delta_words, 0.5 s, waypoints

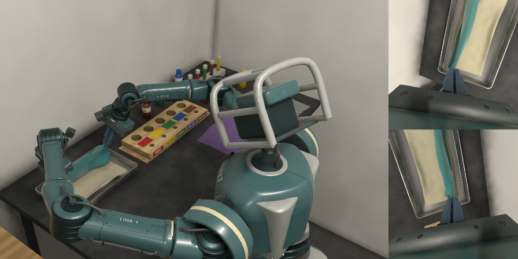R -266 917 1192, -39 92 2, -78 -34 53, 2. L -396 914 1013, -17 92 36, 77 35 -53, 2. Base. Camera 1031, 2 58 81, 100 -4 0

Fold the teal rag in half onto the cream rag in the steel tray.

R right 20 down 30 near 10 tipaway 1 tipleft 2 close 2 L right 20 down 30 near 10 tipaway 1 tipleft 2 close 2 B499499500
